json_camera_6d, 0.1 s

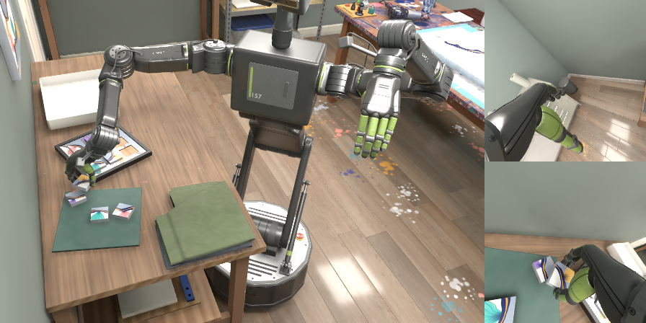R -519 62 1427, -5 77 64, -94 -25 23, 49, tips 15 14 124, 23 78 126, 7 78 126, -10 42 58, -22 41 53. L 271 -59 983, -6 76 65, 30 -61 74, 96, tips 15 12 123, 21 -106 124, 4 -106 125, -13 -107 122, -28 -104 102. Base. Camera 1871, 6 -76 -65
{"right": {"position": [-0.519, 0.062, 1.427], "rotation": [-0.335, 0.585, -0.739, -0.941, -0.253, 0.226], "gripper": 0.049, "thumb": [0.015, 0.014, 0.124], "index": [0.023, 0.078, 0.126], "middle": [0.007, 0.078, 0.126], "ring": [-0.010, 0.042, 0.058], "little": [-0.022, 0.041, 0.053]}, "left": {"position": [0.271, -0.059, 0.983], "rotation": [-0.953, -0.236, 0.191, 0.298, -0.608, 0.736], "gripper": 0.096, "thumb": [0.015, 0.012, 0.123], "index": [0.021, -0.106, 0.124], "middle": [0.004, -0.106, 0.125], "ring": [-0.013, -0.107, 0.122], "little": [-0.028, -0.104, 0.102]}, "base": [0.000, 0.000, 0.000]}

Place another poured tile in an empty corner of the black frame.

{"right": {"position": [-0.520, 0.020, 1.478], "rotation": [-0.423, 0.562, -0.711, -0.904, -0.311, 0.293], "gripper": 0.033, "thumb": [0.015, 0.022, 0.124], "index": [0.024, 0.075, 0.125], "middle": [0.007, 0.073, 0.125], "ring": [-0.011, 0.042, 0.058], "little": [-0.021, 0.040, 0.053]}, "left": {"position": [0.271, -0.058, 0.983], "rotation": [-0.953, -0.235, 0.191, 0.298, -0.608, 0.736], "gripper": 0.096, "thumb": [0.015, 0.012, 0.123], "index": [0.021, -0.106, 0.124], "middle": [0.004, -0.106, 0.125], "ring": [-0.013, -0.107, 0.122], "little": [-0.028, -0.104, 0.102]}, "base": [0.000, 0.000, 0.000]}
